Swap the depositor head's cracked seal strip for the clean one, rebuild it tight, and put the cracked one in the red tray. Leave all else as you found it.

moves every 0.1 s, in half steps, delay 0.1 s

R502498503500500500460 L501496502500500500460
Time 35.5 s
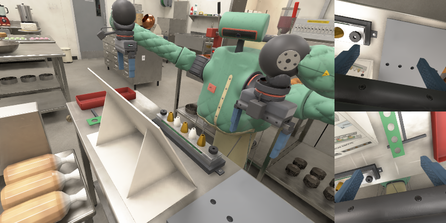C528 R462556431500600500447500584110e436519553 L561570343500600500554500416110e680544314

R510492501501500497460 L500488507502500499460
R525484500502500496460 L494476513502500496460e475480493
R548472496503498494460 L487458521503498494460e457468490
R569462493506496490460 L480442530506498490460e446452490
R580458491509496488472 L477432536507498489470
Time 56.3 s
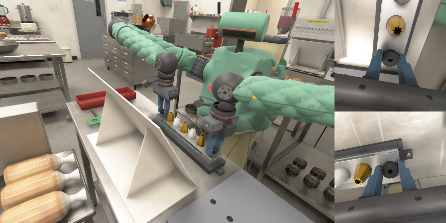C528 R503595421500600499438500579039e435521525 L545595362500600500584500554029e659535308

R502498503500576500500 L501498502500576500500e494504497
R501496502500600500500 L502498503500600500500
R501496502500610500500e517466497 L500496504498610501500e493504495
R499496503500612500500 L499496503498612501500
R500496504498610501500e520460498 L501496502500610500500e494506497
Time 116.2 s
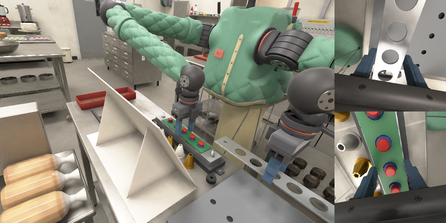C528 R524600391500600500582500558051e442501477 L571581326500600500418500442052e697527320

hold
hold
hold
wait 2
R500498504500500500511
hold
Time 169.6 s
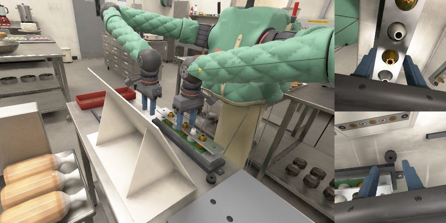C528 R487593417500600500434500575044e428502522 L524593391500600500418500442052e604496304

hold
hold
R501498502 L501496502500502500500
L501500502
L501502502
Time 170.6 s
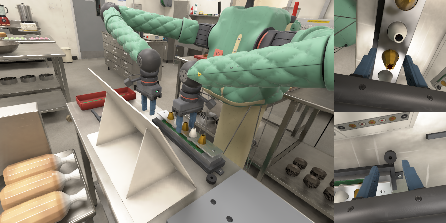C528 R487593417500600500434500575044e427503522 L524596391500600500418500443052e604498304

L502506503
L502504503
L501502502
hold
hold
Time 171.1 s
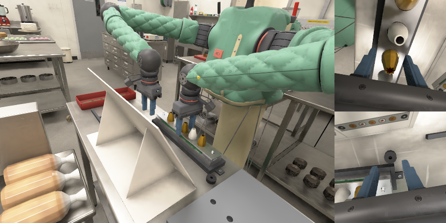C528 R487593417500600500434500575044e427502522 L524598391500600500418500443052e603499304

hold
L501494502
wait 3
L501498502500500500516
hold
hold
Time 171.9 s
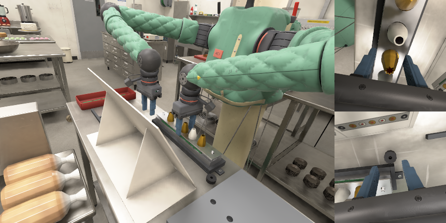C528 R487593417500600500434500575044e428502522 L524598391500600500418500443055e603499304

hold
L500490504
L500474504
L502454499498494501500
L506438490497476499500
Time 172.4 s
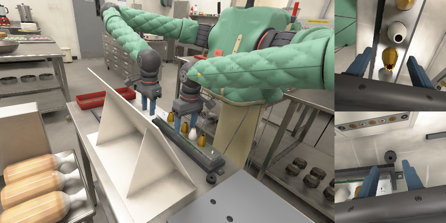C528 R487593417500600500434500575044e427503522 L524595391500600500418500442068e604498304

L509440479499454498500e535476501
L515466466500430500500e550494495
L518490455500412500500e555512492
L518500451500404500500e553516493
L518500451500406500500e551514496
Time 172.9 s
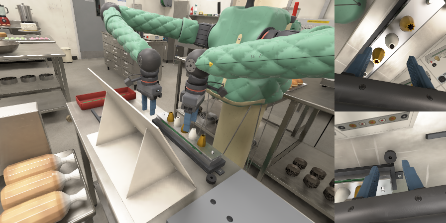C528 R487593417500600500434500575044e427502522 L527586382500600500465500406068e617495303

L519498452500406500500e552514498
L518498455498406501500
L517498453498406501500
L519498452500408500500e548516500
L519500452500406500500e540516502
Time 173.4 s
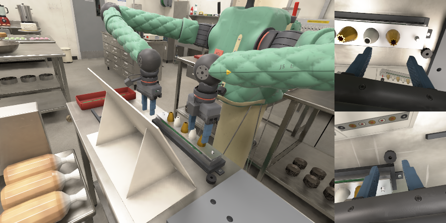C528 R487593417500600500434500575044e427503523 L532586368500600500551500414068e633500302

L519502452500404500476e539518503
L519506452500404500500e539518503
L519510452498406501500e539518503
L519512452498406501500e532520504
L517516453500408500500e532520503
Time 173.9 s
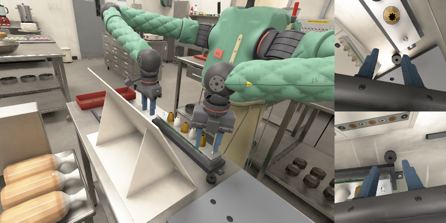C528 R487593417500600500434500575044e427503523 L537589354500600500599500486044e648504303

L517518453500410500500e525520504
L516516459500420500500e523518503
L511510471498442501500
L507504484498462501500
L502500496
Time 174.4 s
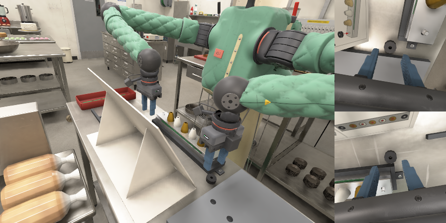C528 R487593417500600500434500575044e427502523 L541593343500600500584500554044e657509304

L501498502500496500500
hold
hold
R501514502 L502512503
R501532502 L502530503
R499552503 L502550503e478520494
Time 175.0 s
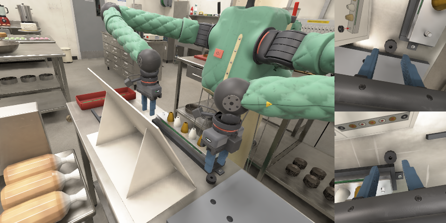C528 R487594417500600500434500575044e427503522 L541595343500600500582500557044e658510304

R499560503 L501556502e478528494
R502552503 L501550502
R502534503 L502532503
R501512502 L502512503500500500500
hold
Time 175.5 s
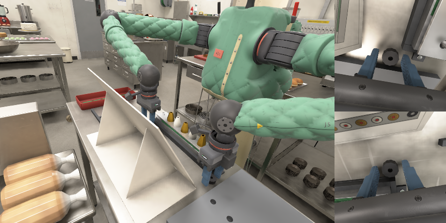C528 R486608417500600500434500575044e427512520 L541608343500600500582500557044e655515303

hold
R499498503500500500479 L499496503500500500480
hold
hold
hold
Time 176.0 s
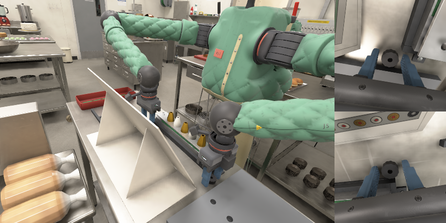C528 R486608417500600500434500575038e427512520 L541608343500600500582500557033e655515303

hold
hold
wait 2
R502478503 L502476503
R502454503 L502454503
R505428504498496501500e505458501 L501428506498502501500
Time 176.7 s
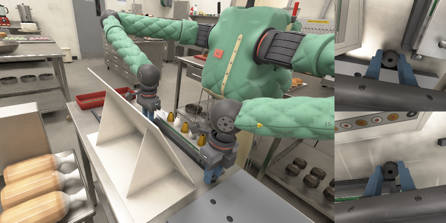C528 R486606417500600500434500575028e427511521 L541605343500600500582500557029e656515304

R513414506500488500500e505452504 L503412514497504499500
R541426511500466500500e507464489 L509426543499516498500
R565446518500444500500 L513448571500528500500
R572474521500438500500 L514474582500532500500e469484495
R562494515500448500500 L515492574502528499500e465486495
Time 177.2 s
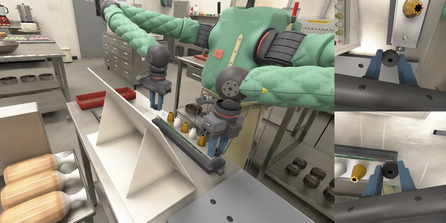C528 R497588419500600499414500552028e428500521 L544588354499600499590501544029e658511304

R535510510502468499500 L508510546502516499500
R515520505 L504520519
R504512502500498500500 L501512506500502500500
R502502503
hold
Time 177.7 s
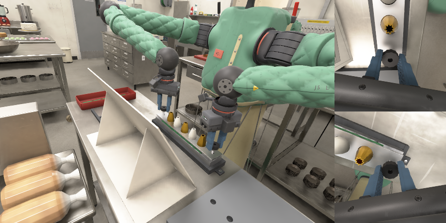C528 R503591421500600500406500533028e429501516 L545591362500600500594500534029e653510303

hold
hold
R501500502 L499500503
R500504500 L499502503
R498506501 L499506503
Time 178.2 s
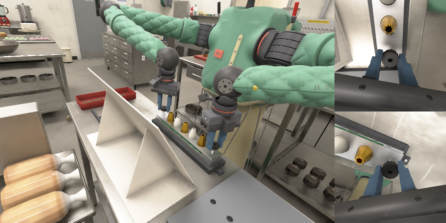C528 R503592421500600500406500534028e429501516 L545592362500600499594500535029e653510303

R499506503 L501508502
R502508503 L501508502
R502508503 L501508502
R499508503 L502508503
R499506503 L502504503
